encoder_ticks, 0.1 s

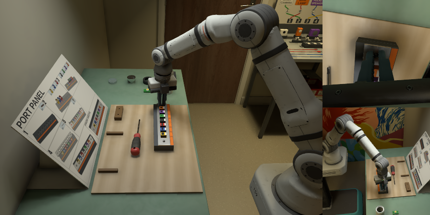R joints 47 38 88 0 54 30, 464 -437 57, -1 1 -100, -98 -22 0, 7. Torso joints 461. Base. Camera 529 409 674, -6 -80 -60, -100 5 3
2586,2485,3052,2049,2661,2389,7,461,0,0,2048

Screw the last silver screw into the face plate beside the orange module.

2586,2485,3054,2047,2655,2708,0,461,0,0,2048
